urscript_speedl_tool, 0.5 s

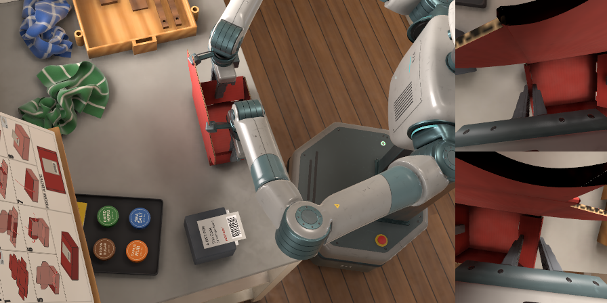R 143 1554 845, 0 100 -1, -24 1 97, 40. L 194 1573 642, -1 100 -1, -23 0 97, 9. Base. Camera 1616, 10 92 38, 99 -11 0

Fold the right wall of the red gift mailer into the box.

speedl(in_tool([0.006, 0.022, -0.014, -0.49, 0.85, -0.91]), a=5) # right
rq_move(164) # right
speedl(in_tool([0.000, 0.002, 0.000, 0.00, 0.00, 0.00]), a=5) # left
rq_move(255) # left
set_base([0.000, 0.000, 0.000])
